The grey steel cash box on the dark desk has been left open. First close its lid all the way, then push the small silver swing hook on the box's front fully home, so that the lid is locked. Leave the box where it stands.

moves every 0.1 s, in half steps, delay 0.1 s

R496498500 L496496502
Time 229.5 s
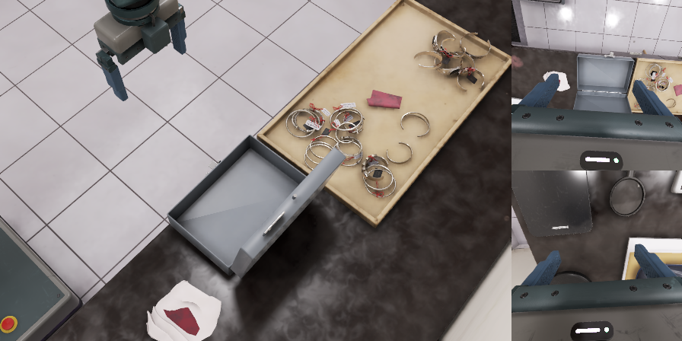C561 R384718193500600500567500575110e317680253 L463664383500600500567500574110e416578455

hold
L500498502498500498500
R498498500 L506498504498500496500
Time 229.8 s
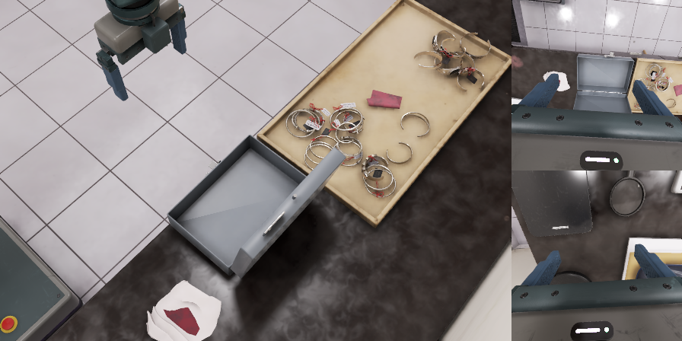C561 R384718193500600500567500575110e317680253 L463664383500600500567500575110e416579455

L513500507496500494500
L521502511493500492500
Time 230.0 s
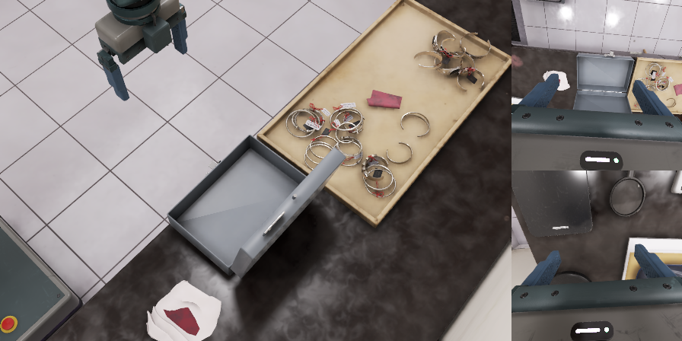C561 R384718193500600500567500575110e317680253 L464664383501600499567500575110e416580457

L529506512491502489500
L537508513489502487500
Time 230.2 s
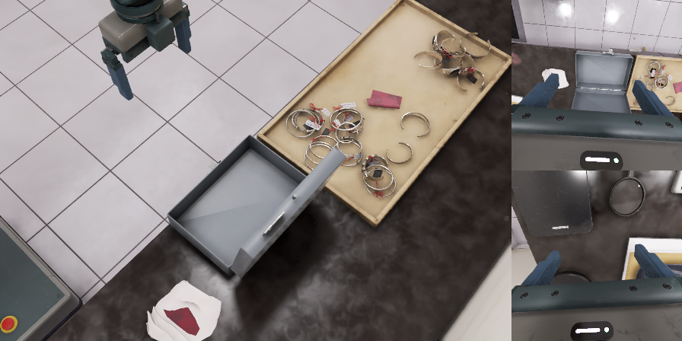C561 R384718193500600500567500575110e317680253 L465664384502600498567500575110e416583458

L543512513489502485500
L547516513487500485500
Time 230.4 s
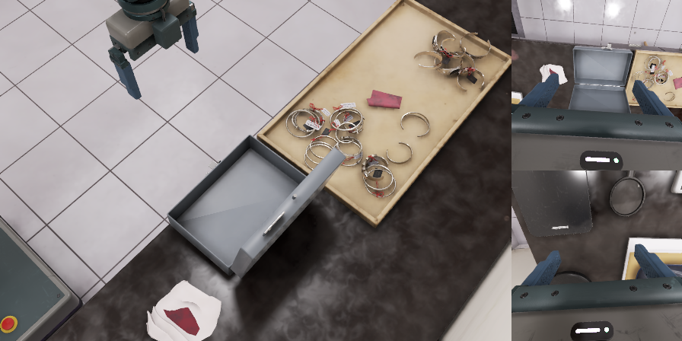C561 R384718193500600500567500575110e317680253 L469665385507600494567500574110e415592462

L551520508487500483500
L553526506485498481500e495624516
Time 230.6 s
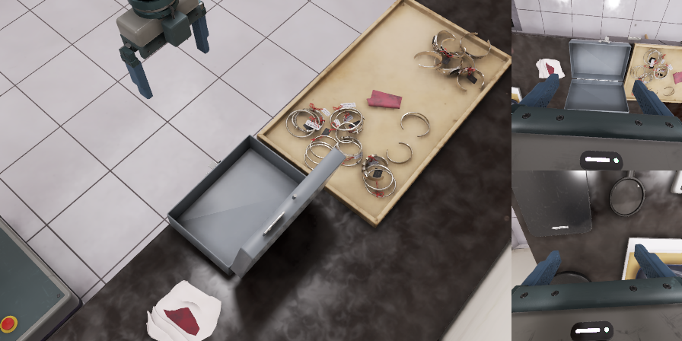C561 R384718194500600500567500575110e317680253 L473667385510599491568500574110e415595463

Re502496500 L554530502485498481500e493642511
L554536494485498481500
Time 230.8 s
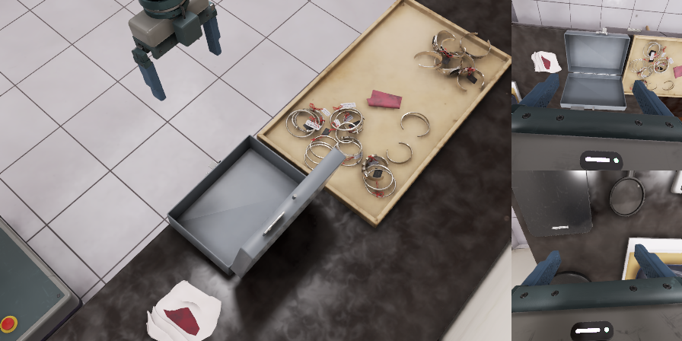C561 R384718193500600500567500575110e317679253 L479669386516598486567500574110e414610465

L551540486487498481500
L550542474487498481500
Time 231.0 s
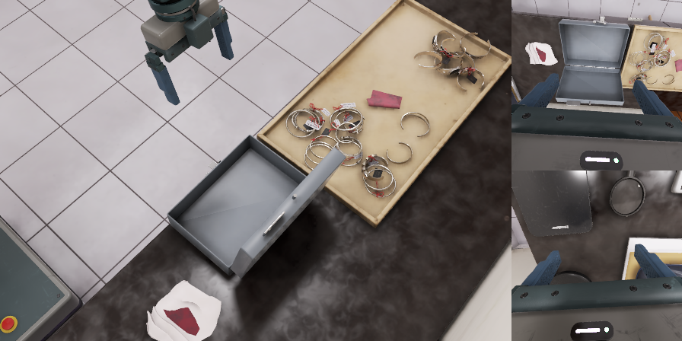C561 R384718194500600500567500575110e317680253 L484673385521596482567500574110e413622464

L545544463489498483500
L543544451489496485500
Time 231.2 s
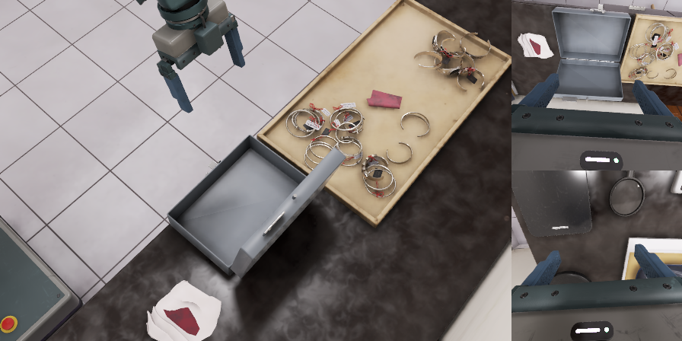C561 R384718194500600500567500575110e317680253 L487675384524595479567500575110e413628463

L540544439489496487500
L535542429489498489500
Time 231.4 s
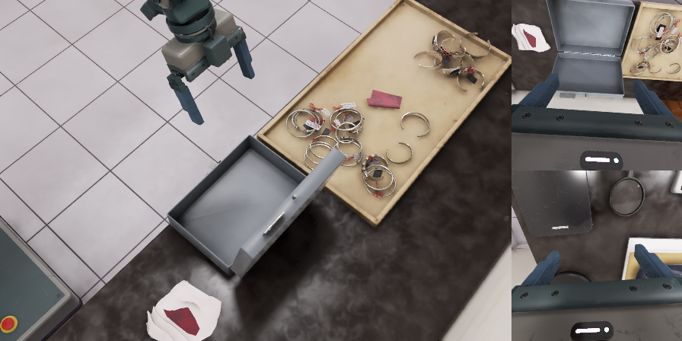C561 R384718193500600500567500575110e317680253 L491679380529593476566499575110e413640459

L530538422491498489500
L524534416491500491500
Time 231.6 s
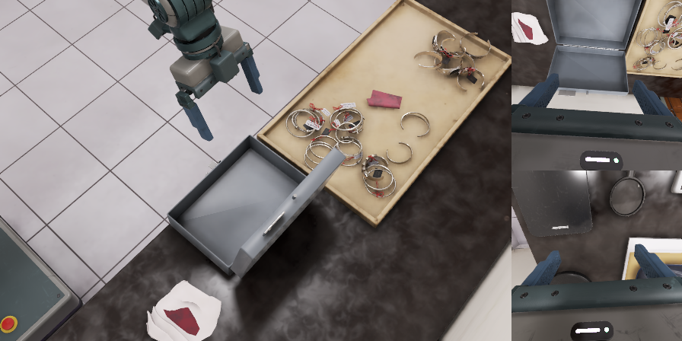C561 R384718193500600500567500575110e317680253 L495684373532591473565500576110e414657448

L518528412493500492500
L514522413493500492500
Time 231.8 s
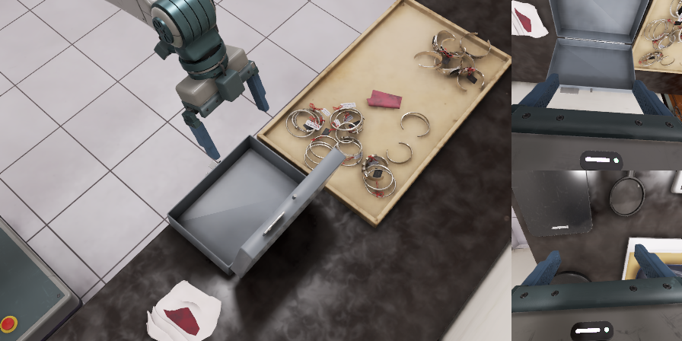C561 R384718193500600500567500575110e317680253 L497687366534589471565500576110e414665439

L508516417
L504510423496500496500
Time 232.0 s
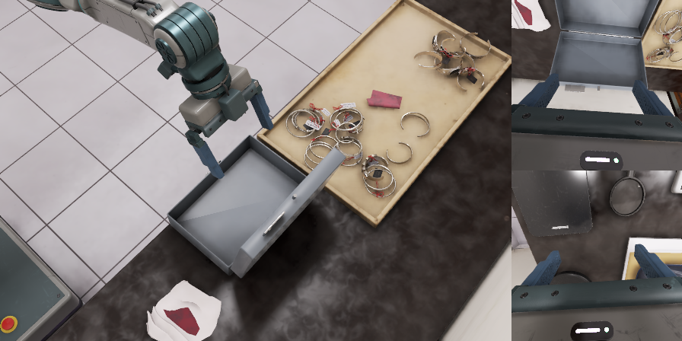C561 R384718193500600500567500575110e317680253 L499689359536588469565500576110e414671431

L501506432498502496500
L500502442498502496500
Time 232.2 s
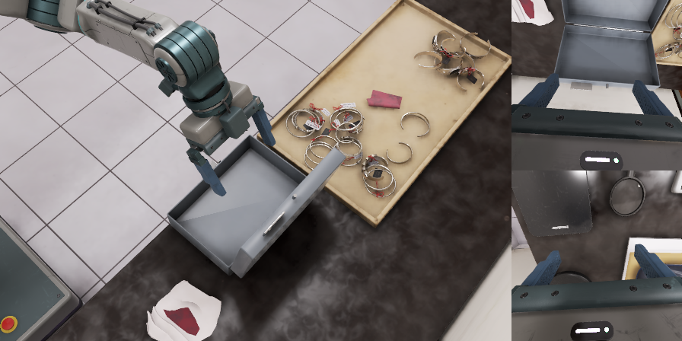C561 R384718193500600500567500575110e317680253 L499690354536588468565500576110e414673427

L499502456
L498498470
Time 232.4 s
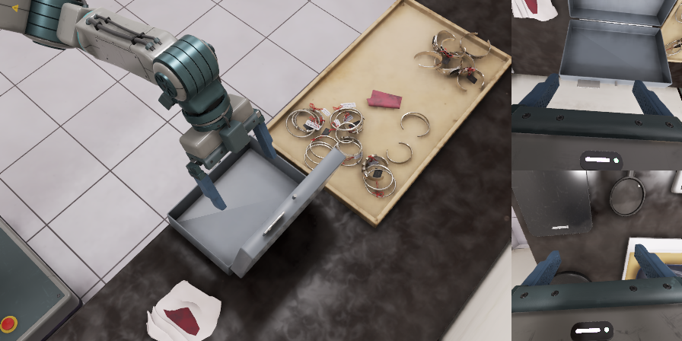C561 R384718193500600500567500575110e317680253 L500691348537587467566500575110e414676420

hold
hold
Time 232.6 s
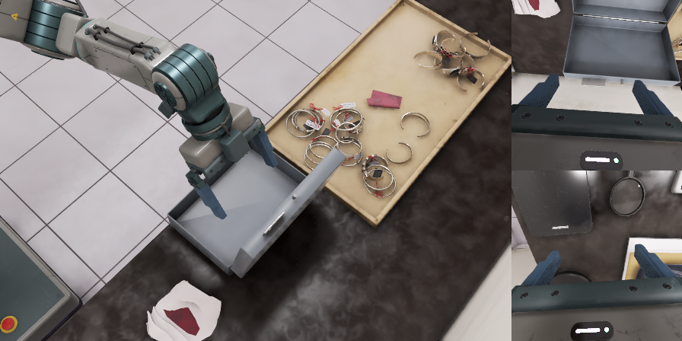C561 R384718193500600500567500575110e317680253 L500691346537587467566500575110e414677418

hold
hold
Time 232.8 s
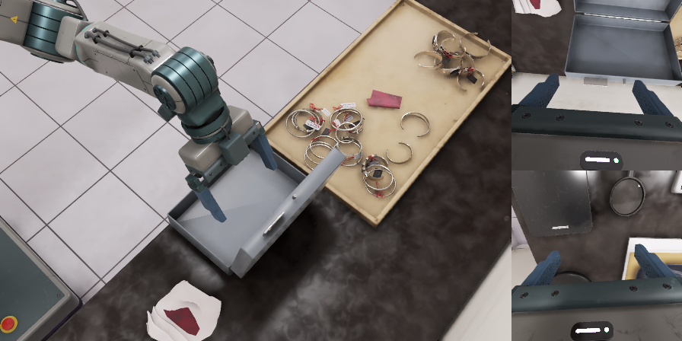C561 R384718193500600500567500575110e317680253 L500691345538587467566500575110e414677417

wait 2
L496494500
L494492500
hold
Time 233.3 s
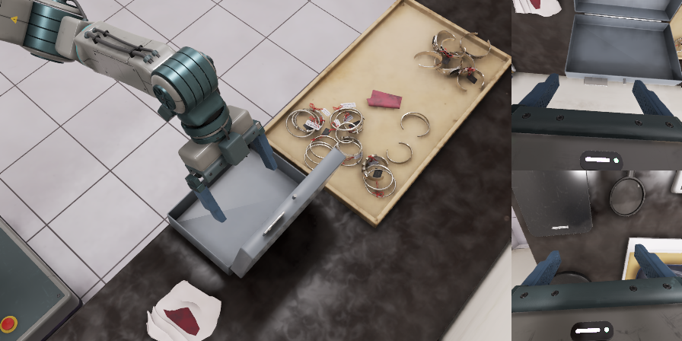C561 R384718193500600500567500575110e317680253 L500691345538587467566500575110e414677417

hold
hold
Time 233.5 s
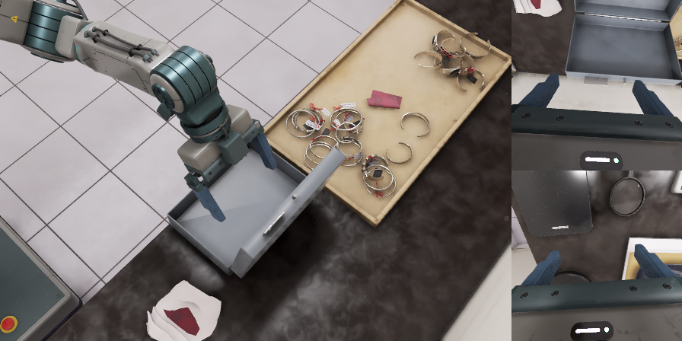C561 R384718193500600500567500575110e317680253 L499691345538587467566500575110e414677418

hold
L513508487500500500466
L530518474
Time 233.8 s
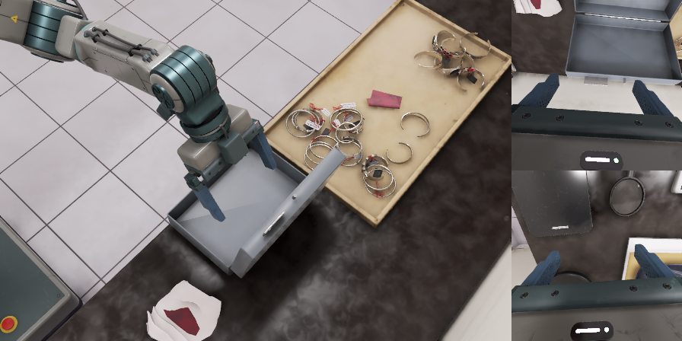C561 R384718193500600500567500575110e317680253 L500691345538587467566500575110e414677417

L541528463
L545532459
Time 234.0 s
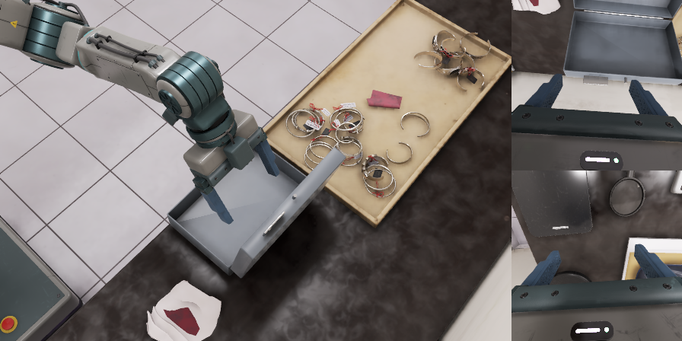C561 R384718194500600500567500575110e317680253 L503693342537587467566500575078e415678411

L539530463
L530526472
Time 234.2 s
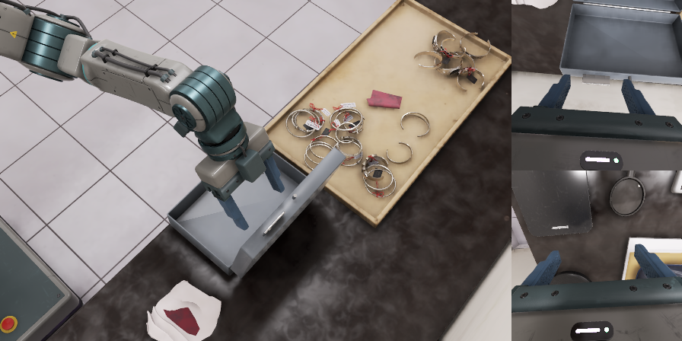C561 R384718193500600500567500575110e317680253 L507696339537587467566500575076e416679406

L521522480
L513518487
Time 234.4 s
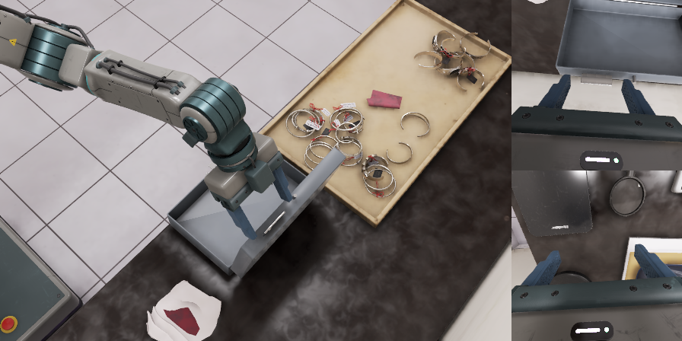C561 R384718193500600500567500575110e317680253 L509698337537587467566500575076e416679404

L507512491
hold
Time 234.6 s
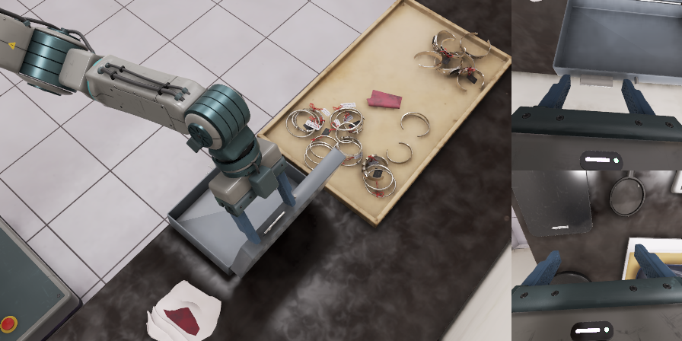C561 R384718193500600500567500575110e317680253 L511700336537587467566500575076e416679401

hold
L496496500500498498470
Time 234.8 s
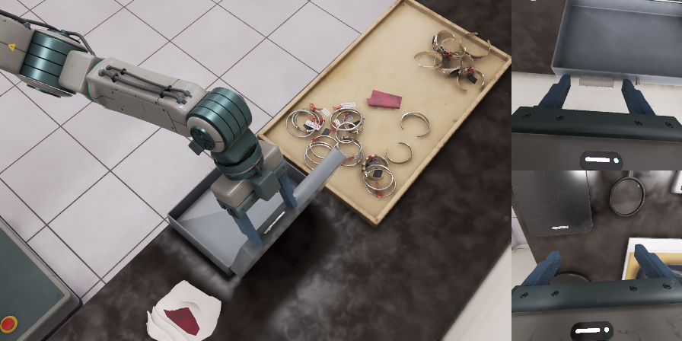C561 R384718193500600500567500575110e317680253 L511701336537587467566500575076e416679400

L496496500
L496498500
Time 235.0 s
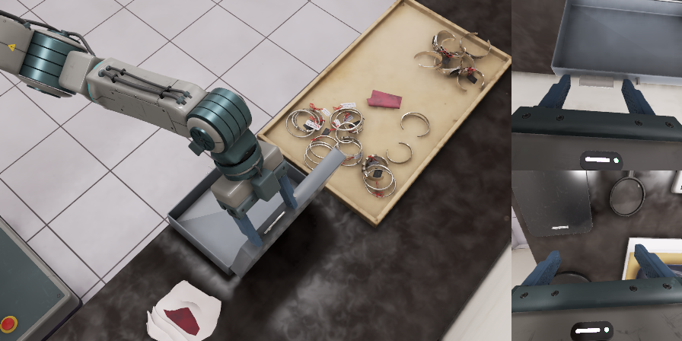C561 R384718193500600500567500575110e317680253 L511701336538587467565500576076e416679400

L498498500500500500500
hold
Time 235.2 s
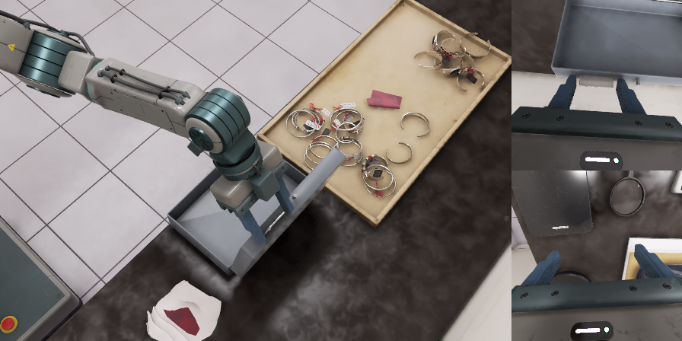C561 R384718193500600500567500575110e317680253 L511701336538586467565500576049e416679400

hold
hold
L498498500500500500494
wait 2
L483494513498500498500
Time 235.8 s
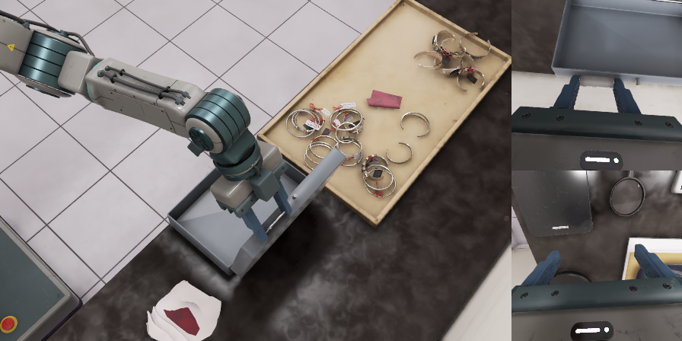C561 R384718193500600500567500575110e317680253 L511701336538586467565500576050e416679400

L466492529496500496500
L442490550494500494500
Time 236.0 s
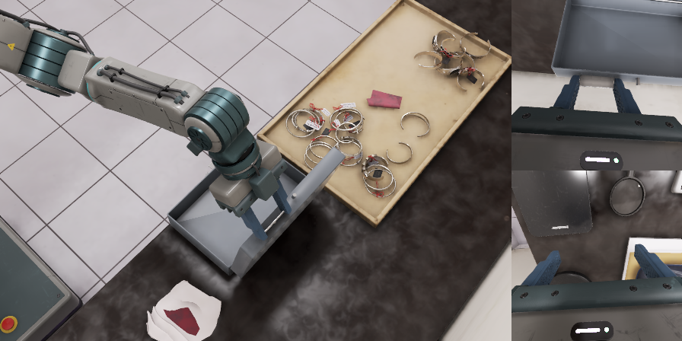C561 R385718193500600500567500575110e317680253 L509700337539585466565500576050e415680404

L423492566493500492500
L411502577493500490500
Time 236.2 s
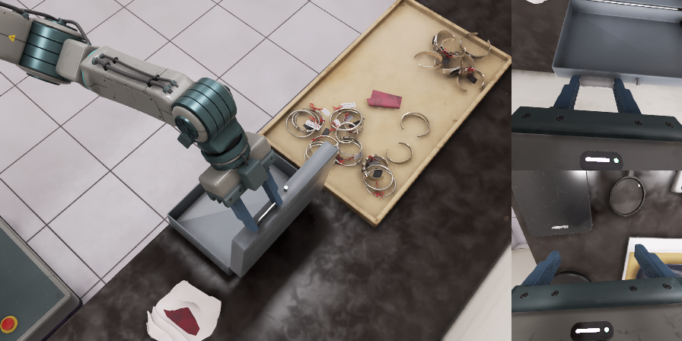C561 R384718193500600500567500575110e317680253 L504699342541584464565500576049e412681414

L408514581491500491500
L408530581491500491500
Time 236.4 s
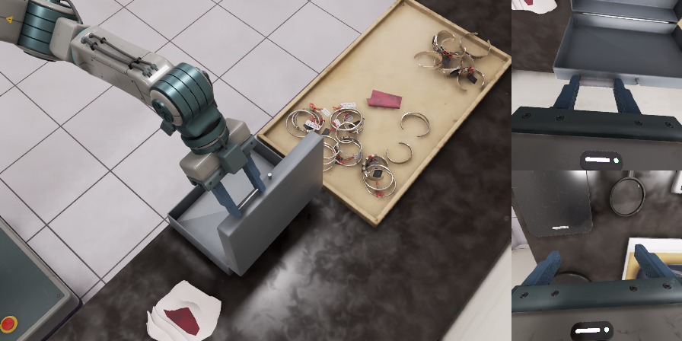C561 R384718194500600500567500575110e317680253 L497700348544581462565500576049e407679428

L409542577491500491506
L413556573493500488504
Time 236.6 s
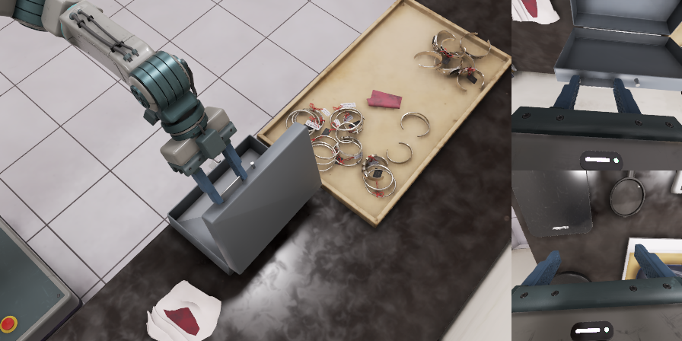C561 R384718193500600500567500575110e317680253 L489703355547579459565500576050e402675443

L417568568491500489500
L424580564491500489500
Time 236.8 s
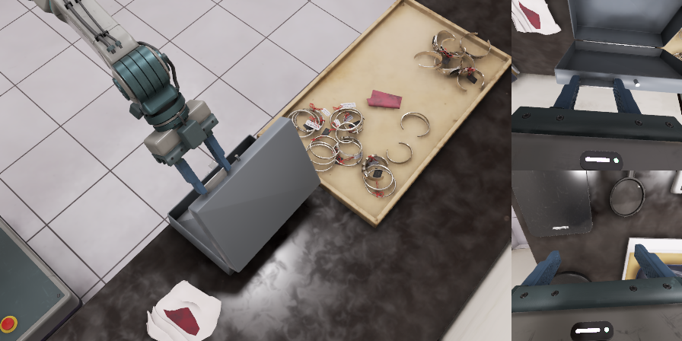C561 R384718194500600500567500575110e318680253 L484706359549577458565500576050e400671449

L432590557491502489500
L439598549491500489500
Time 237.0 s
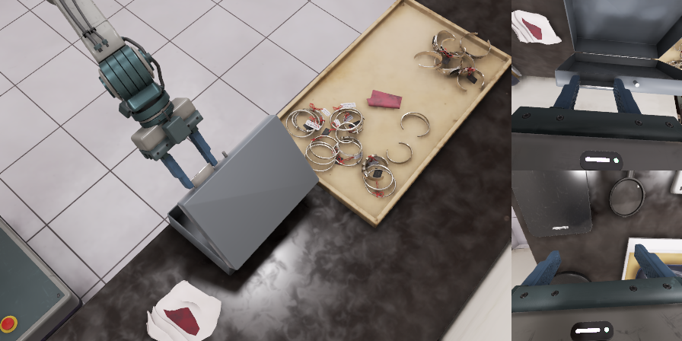C561 R384718194500600500567500575110e318680253 L477715366552573455565500576050e393664461

L449604542491500489500
L460602533491500491500
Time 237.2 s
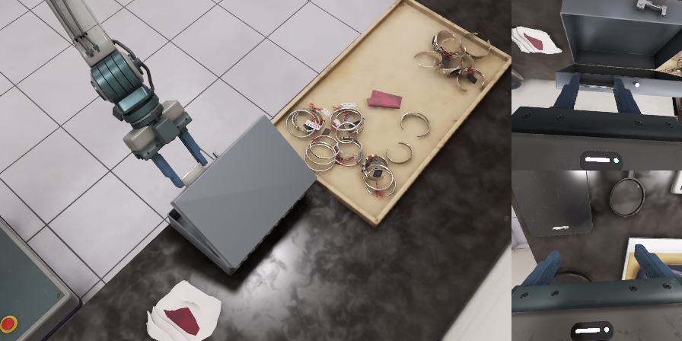C561 R384718193500600500567500575110e318680253 L472723369554570454565500576050e388666464

L470594526491502491500
L479574518493500492500
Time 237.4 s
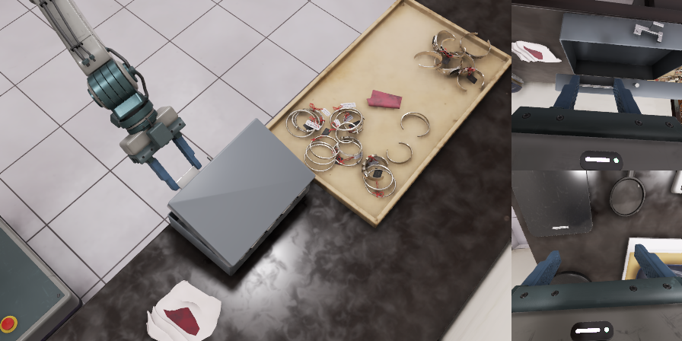C561 R384718193500600500567500575110e318680252 L470731371556567452565500576050e382670464

L485556511
L488538507496500496500
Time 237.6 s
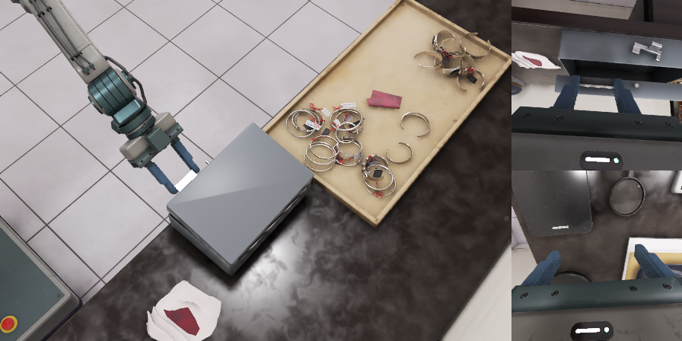C561 R384718193500600500567500575110e318680253 L469736372557565451565500576050e379672463

L490526505
L492516503
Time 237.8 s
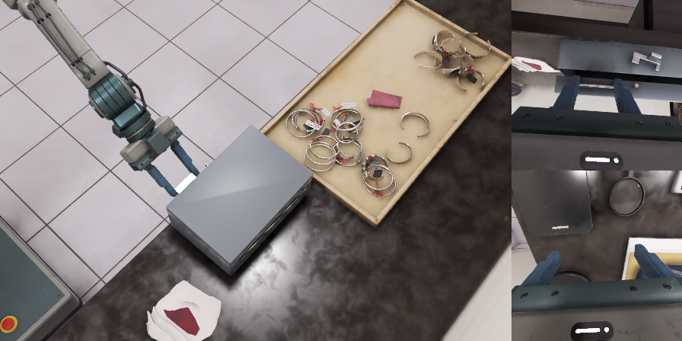C561 R384718193500600500567500575110e318680253 L469739373558564450565500576050e377675462

L494510502500500502514
hold
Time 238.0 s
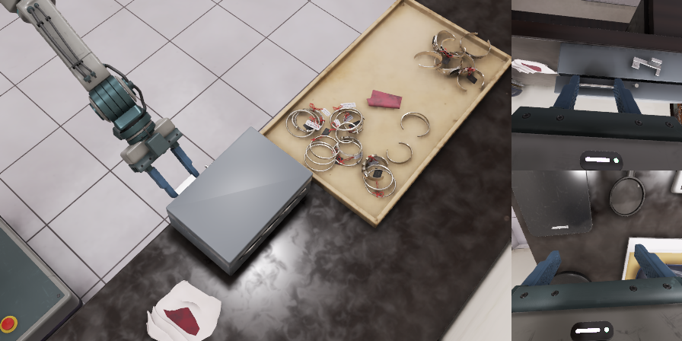C561 R384718193500600500567500575110e318680253 L468741373558564450565500576050e375676462

hold
hold
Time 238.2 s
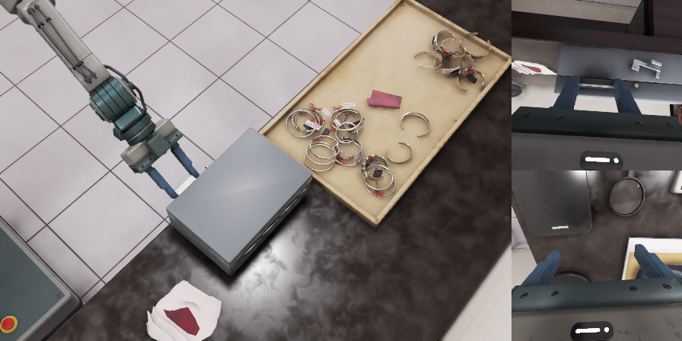C561 R384718193500600500567500575110e318680253 L468742373558564450565500576058e375677461

hold
hold
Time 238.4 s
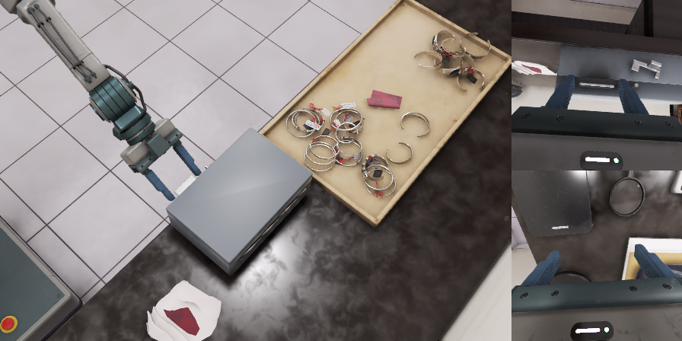C561 R384718194500600500567500575110e318680253 L468742373558564450565500576064e375677461

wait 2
L485496511
L474498524500502498460
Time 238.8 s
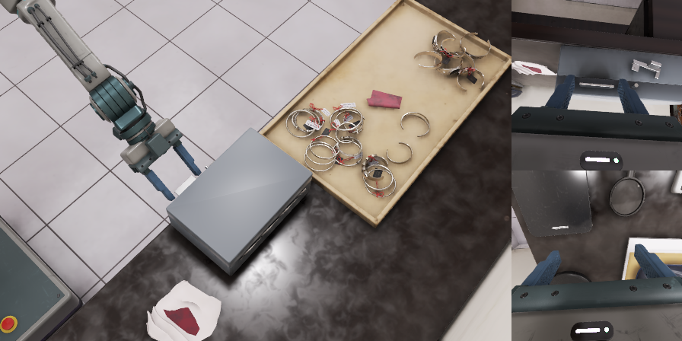C561 R384718193500600500567500575110e318680253 L468742373558564450565500576064e375676462

L471504544500502498460
L480510562500500498460
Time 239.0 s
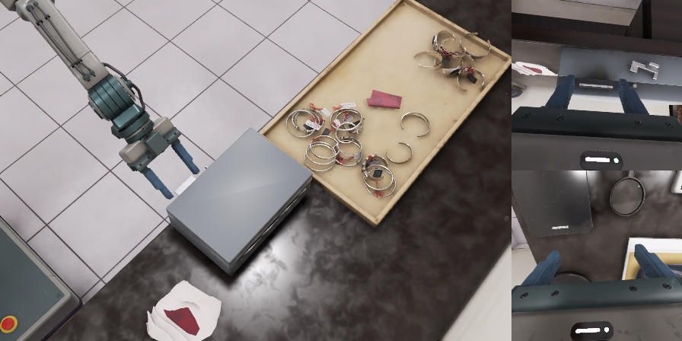C561 R384718193500600500567500575110e318680253 L467742374558564450565500576064e375675463

L509520574500500500460
L540528577500500500466
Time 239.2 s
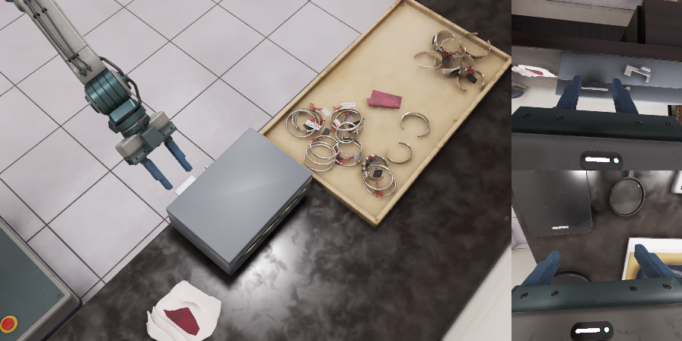C561 R384718193500600500567500575110e318680253 L465743380558564450566500575024e375670468

L560532576
L568530573
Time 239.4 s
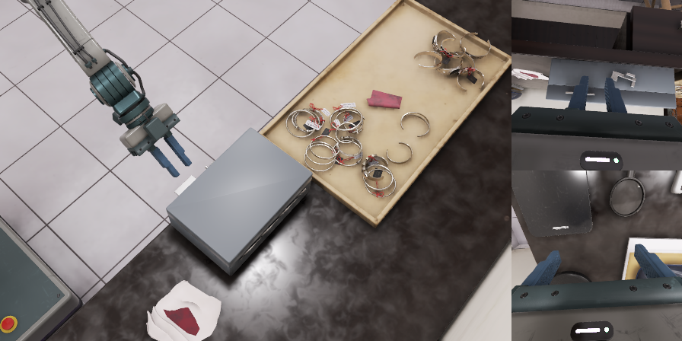C561 R384718194500600500567500575110e318680253 L468746387557564449566500575024e377668468

L557524562
L544516547
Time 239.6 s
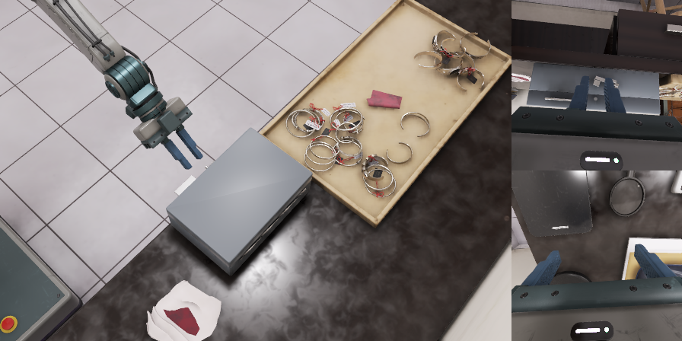C561 R384718193500600500567500575110e318680253 L474749393557564449566500575000e379669467

L524508528
hold
